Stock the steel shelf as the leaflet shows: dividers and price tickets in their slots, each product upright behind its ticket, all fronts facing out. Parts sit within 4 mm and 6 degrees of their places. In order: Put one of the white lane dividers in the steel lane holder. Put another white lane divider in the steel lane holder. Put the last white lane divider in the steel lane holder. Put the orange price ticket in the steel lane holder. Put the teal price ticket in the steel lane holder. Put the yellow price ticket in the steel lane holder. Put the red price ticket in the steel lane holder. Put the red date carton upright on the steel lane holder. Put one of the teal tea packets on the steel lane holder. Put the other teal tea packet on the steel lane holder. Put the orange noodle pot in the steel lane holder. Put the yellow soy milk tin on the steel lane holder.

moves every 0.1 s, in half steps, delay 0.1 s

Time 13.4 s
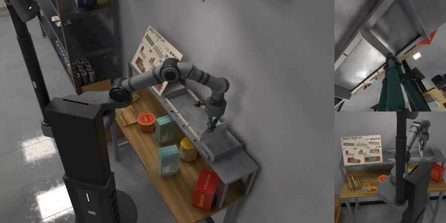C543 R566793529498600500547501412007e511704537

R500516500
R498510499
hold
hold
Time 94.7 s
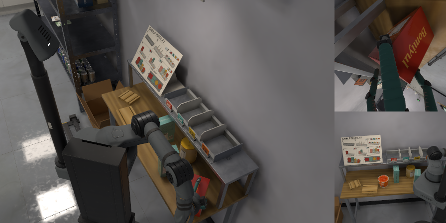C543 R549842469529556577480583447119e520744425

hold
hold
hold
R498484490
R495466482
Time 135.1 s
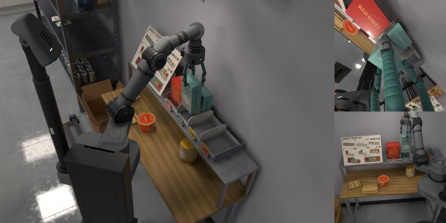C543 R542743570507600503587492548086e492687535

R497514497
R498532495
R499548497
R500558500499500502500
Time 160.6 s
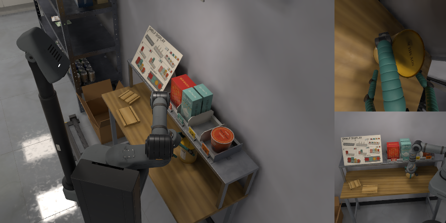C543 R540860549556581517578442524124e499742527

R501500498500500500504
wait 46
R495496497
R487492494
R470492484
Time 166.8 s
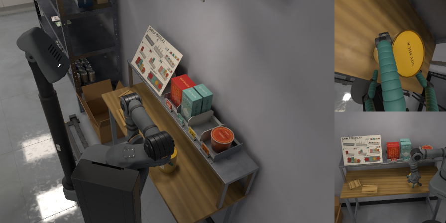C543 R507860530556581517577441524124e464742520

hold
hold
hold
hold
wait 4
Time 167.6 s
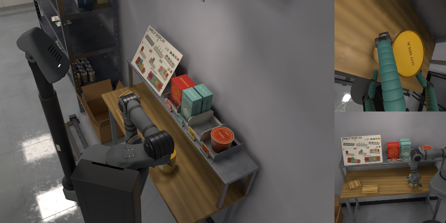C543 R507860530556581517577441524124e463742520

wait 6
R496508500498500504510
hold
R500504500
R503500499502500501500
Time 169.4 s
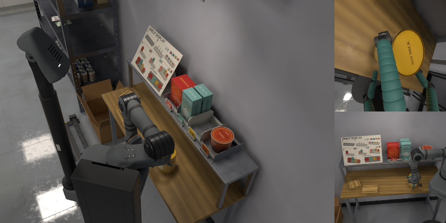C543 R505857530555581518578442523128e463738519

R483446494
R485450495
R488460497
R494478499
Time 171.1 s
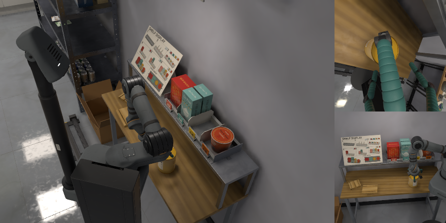C543 R510833525552585496584450522128e473712525

R516454483484516517500
R513452482485516522500
R505454489488516525500e566442491
R496456498493514525500e557446476
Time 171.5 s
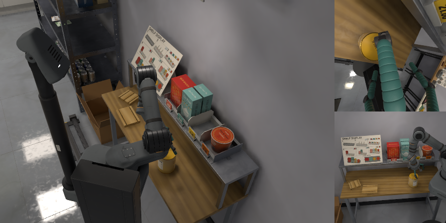C543 R513824522539590483591464518128e488698523

R493456501498512528500
R493456506504510528500
R493460515508508526500
R494462522511506523500
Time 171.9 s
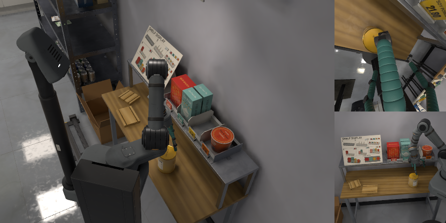C543 R511813524516597482599486509128e498687515

R496464522513506519500e523464464
R501466522515504516500e517466468
R501470522515502511500e510474469
R503474521514502509500e506480472
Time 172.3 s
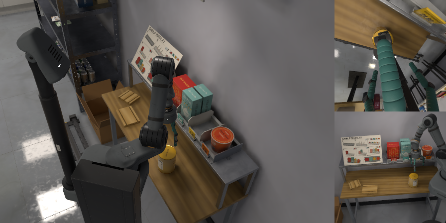C543 R511806529503600493600497505128e502680507

R504480515513502506500e504486478
R504486511509502504500e501490483
R502492505
R501498503
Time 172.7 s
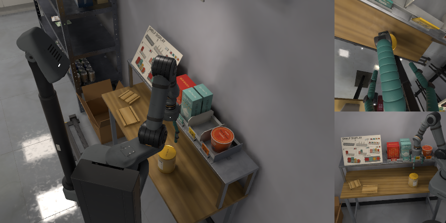C543 R512802531500600500600500504128e502678504

hold
R500500500
hold
hold
R498508499495500502500
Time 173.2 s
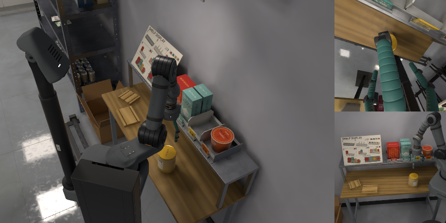C543 R512802531500600500600500504128e502678504

R497516497489500506500
R494524495482500511500
R488530492475500515500
R484532491470500517500
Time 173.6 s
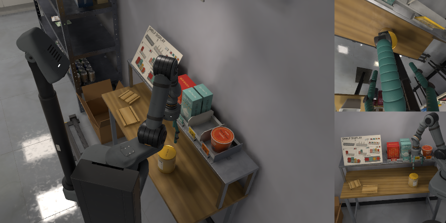C543 R510806530494599489600507504128e506683513

R485534489470500517500
R485536489471500515500
R488540488474500514500
R493554490482500510500
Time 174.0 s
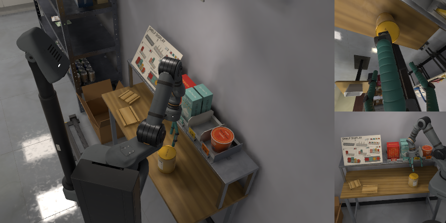C543 R507815527480591464598521500128e511696527

R498564495497500501500
R505558503514500493500
R513544510526500486500
R516536512533500482500
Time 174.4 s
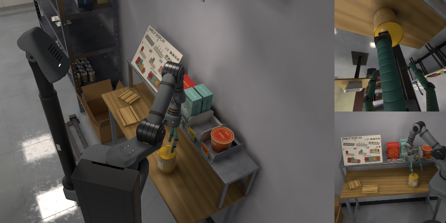C543 R508828528483594470598518501128e513703531

R516532514533500482500
R512528512529500485500
R512526512524500487500e495506482
R511522509521500488500
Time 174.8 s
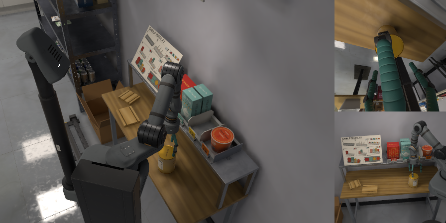C543 R511834531495599491600505504128e512703529

R507518503518500490500
R504512502511500494500
R500504504
hold
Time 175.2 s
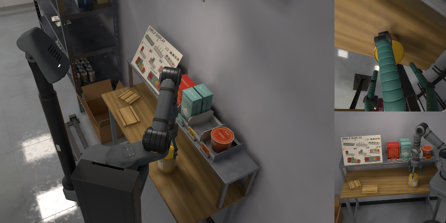C543 R512837531500600500600500504128e510705524

R499500502502498501500
hold
R501498498500500500500
hold
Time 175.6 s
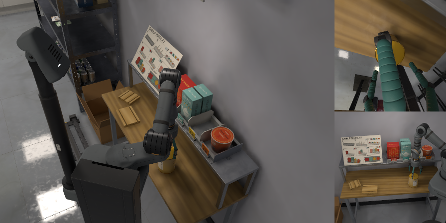C543 R512837531500600500600500504128e510705523

hold
R500502500
hold
hold
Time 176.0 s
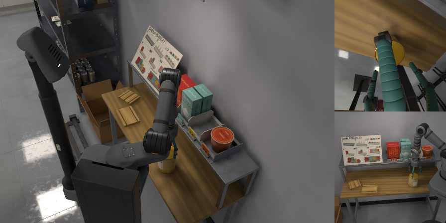C543 R512837531500600500600500504128e510705523

R500512500500504500500
R500526500500506500500
R500536500500504500500
R500540500500502500500
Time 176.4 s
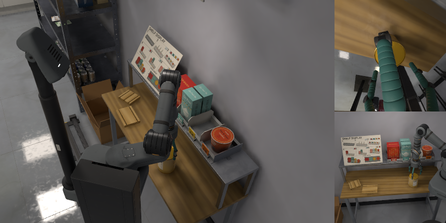C543 R512841531500600500600500502128e510710523

R500536500500502500500
R500530500
R500516500
R500504500
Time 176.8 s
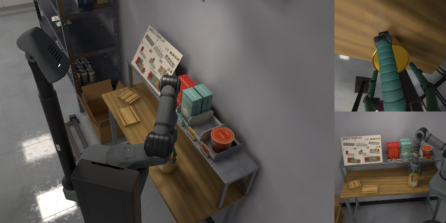C543 R512849531500600499600500500128e510717524

hold
R500500500500500500471
hold
hold
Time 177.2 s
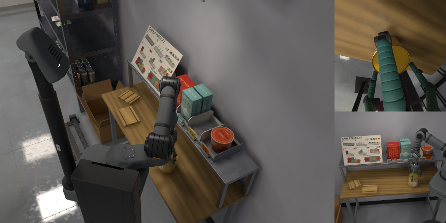C543 R512849531500600500600500500125e510717523

hold
hold
hold
hold
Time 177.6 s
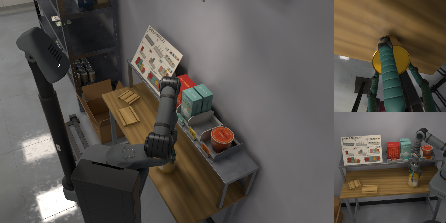C543 R512849531500600500600500501107e510717523

hold
hold
R500500500500500500504
hold
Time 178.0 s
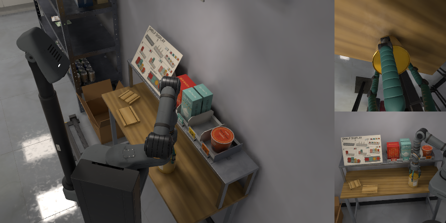C543 R512849531500600500600500500106e510717523

hold
hold
hold
R500482500500504500500
R501460498500510500500
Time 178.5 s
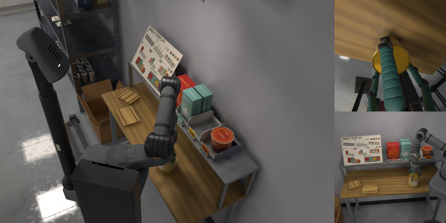C543 R512846531500600500600500498106e510716523

R503434499500522500500
R504416495500530500500
R506420496500530500500
R506436496500526500500
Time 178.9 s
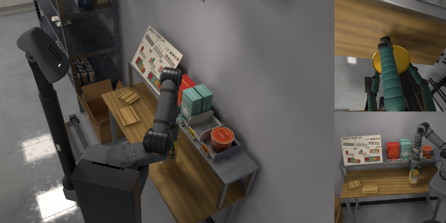C543 R513830530499600500597501478106e511700522

R506446496500524500500
R505458498498520499500
R502470496498514499500
R497476501501512498500
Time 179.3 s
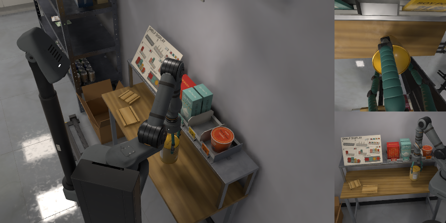C543 R514822530499600500593501465106e511690521

R499478497501512498500e484484501
R502476492498510499500e485482495
R501474494498512499500
R501468494499518497500
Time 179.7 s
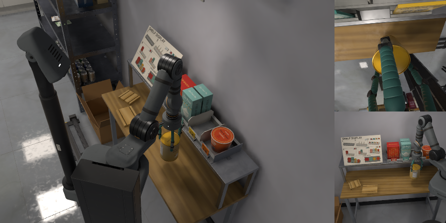C543 R514817530500600500591500458106e508686520

R507448494500528500500
R513434495500534500500
R512430497500536500500
R512434497501538498500
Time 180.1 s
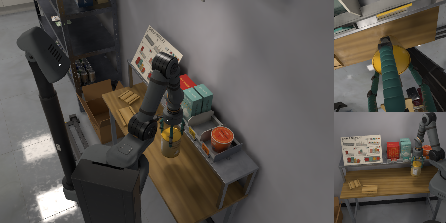C543 R516805528499600499578500437106e501678509

R512438497501538498500
R514440498500536500500
R514440498502536501500
R516442499503536499500
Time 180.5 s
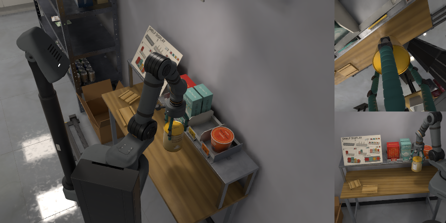C543 R519790528499600500554500416106e495673499

R516444499501536498500
R516444499498536499500
R518444499500538500500
R522446499501538498500
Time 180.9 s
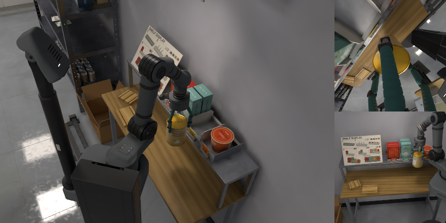C543 R523779527499600500531500405106e491671493

R524446500501536498500
R526446501500536500500
R529446504500536500500
R532448506501536498500
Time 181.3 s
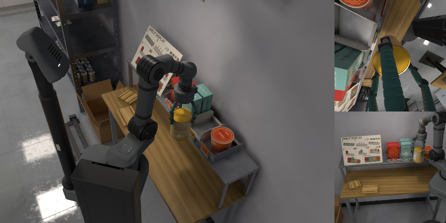C543 R528768528499600500503500400106e490671491

R536450508501536498500
R541452510500536500500
R548456515500536500500
R555466523501536498500
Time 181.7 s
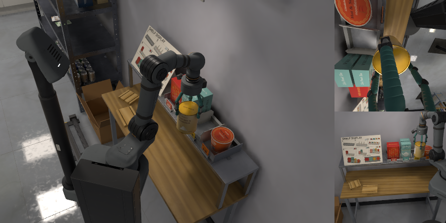C543 R539757531499600499471499404106e495672493

R561476530501536498500
R565488536501536498500
R569498541502538496500
R569510545503536497500
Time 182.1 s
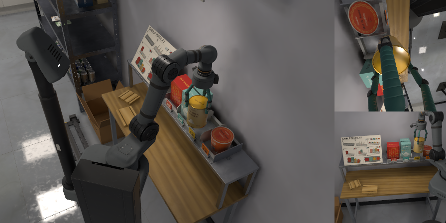C543 R554755539499600499445499416106e507677502

R569520547503534497500
R558526542501530498500
R540526532501524498500
R522518519502514496500
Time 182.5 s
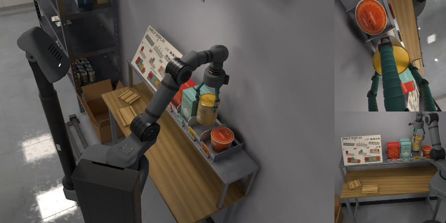C543 R564761546499600499429498429106e519686510

R506506507
R497496501
hold
hold
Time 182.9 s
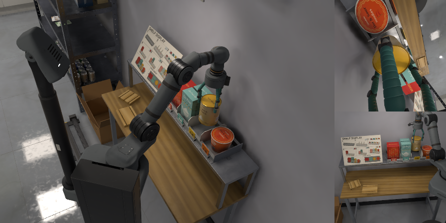C543 R565762547500600500428500431106e519687511

R500506496501504503500
R497518492501506503500
R496536494
R499552497
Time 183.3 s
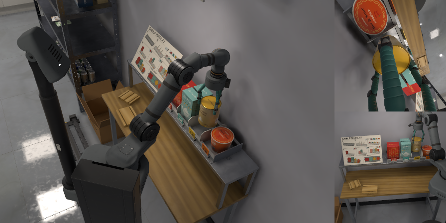C543 R565769546499600500426500432106e520687511

R498562499
R500562500
R498552499
R498538499
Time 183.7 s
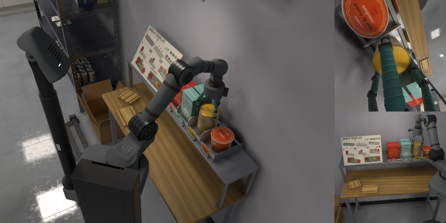C543 R565782547499600500426499432106e521690513

R499518497
R499502497
hold
R498496499
hold
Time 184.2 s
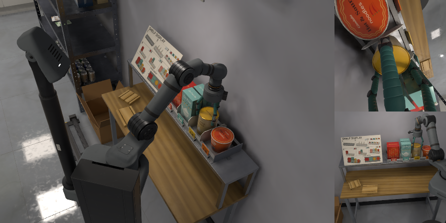C543 R565784546499600500426499432106e521691513

R498500499
R500504500
R500506500
R500508500500500500510
R498504499500500500506
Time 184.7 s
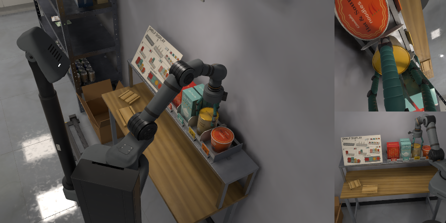C543 R565785547499600500426500432107e521691514

hold
hold
hold
hold
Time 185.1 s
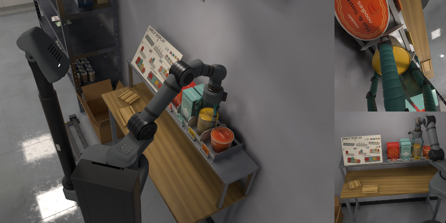C543 R565786547499600500426500432112e522691514

R500480500
R501458498
R499442493
R495434482
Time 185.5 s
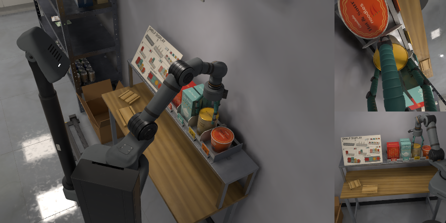C543 R565776545499600500426500432112e520689512

R484426462
R471422447500500500516
R449422452
R428424465
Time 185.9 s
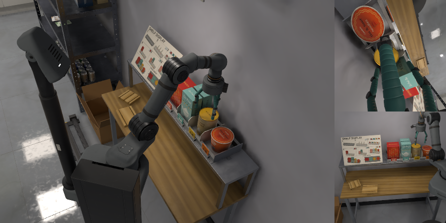C543 R559761537500600501426501432118e511679503

R415432479
R415440487
R433454489
R455468488
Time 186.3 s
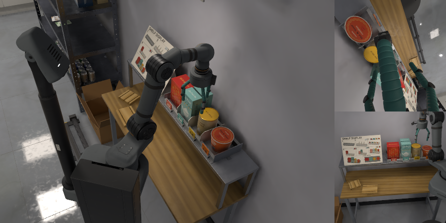C543 R542748533501600501426502432128e495673496

R478486490
hold
R499502502
hold
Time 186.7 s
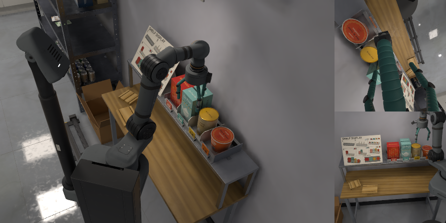C543 R539746532500600501426500432128e493672495

hold
hold
hold
R500500500
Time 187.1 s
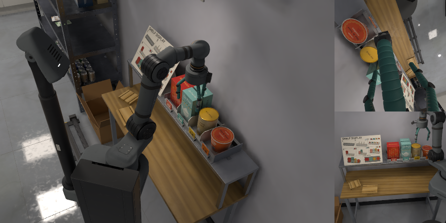C543 R539746532500600500426500432128e494672495

hold
hold
hold
hold
